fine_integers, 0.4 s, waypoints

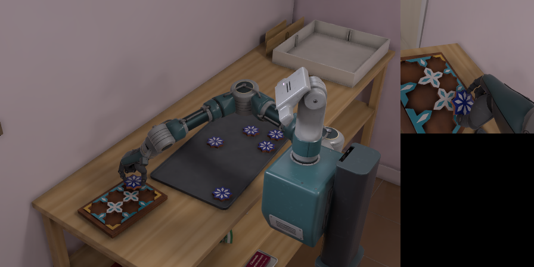R 628 88 902, 2 0 -100, 95 31 2, 35, tips 15 11 124, 15 77 125, 6 45 63, -10 42 56, -22 42 51. Base. Camera -396 1088 2091, 48 -66 -58, -81 -59 0
62841,8814,90163,18358,25301,173,3545,1478,1057,12441,1513,7727,12512,607,4477,6254,-995,4239,5587,-2198,4219,5071,0,0,0

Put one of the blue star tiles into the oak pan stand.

64650,15419,89148,18509,25131,295,2019,1515,2308,12358,1621,6520,12352,608,4486,6249,-1006,4271,5583,-2162,4221,5056,-2,4,1
